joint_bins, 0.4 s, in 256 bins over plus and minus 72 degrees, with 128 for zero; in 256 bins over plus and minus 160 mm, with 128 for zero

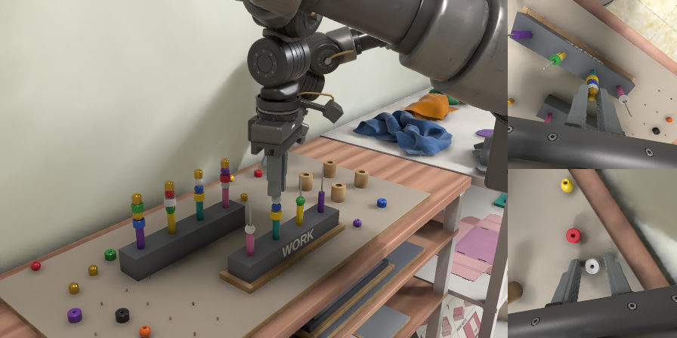R joints 88 7 -111 57 -46 16 -101, 675 -26 29, 14 40 -91, 94 -35 0, 33. L joints 120 40 -123 130 -66 10 14, 421 276 151, 0 0 -100, -32 95 0, 14. Torso joints 699. Base. Camera -70 906 521, 60 -70 -39, -76 -65 0

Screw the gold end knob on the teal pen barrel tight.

128 128 128 128 128 128 128 34 128 128 128 128 128 128 128 57 128 128 128 128
